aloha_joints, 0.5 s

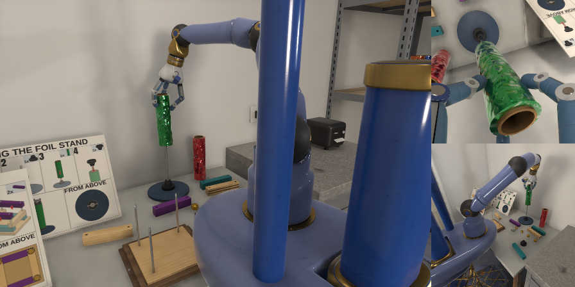R joints -137 -50 -107 71 -38 72 -25, 645 -4 363, 23 24 -94, 67 66 33, 51, tips 0 -32 146, 30 17 146, -29 17 146. Torso joints 590. Base. Camera -317 429 538, 78 -54 -30, -57 -82 -1
[-2.387, -0.874, -1.875, 1.237, -0.670, 1.263, -0.436, 0.36, 0.000, -0.032, 0.146, 0.030, 0.017, 0.146, -0.029, 0.017, 0.146, 0.590, 0.000, 0.000, 0.000]

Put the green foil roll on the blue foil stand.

[-2.352, -0.975, -1.951, 1.440, -0.772, 1.025, -0.383, 0.25, 0.000, -0.015, 0.140, 0.007, 0.006, 0.137, -0.007, 0.004, 0.137, 0.591, 0.000, 0.000, 0.000]
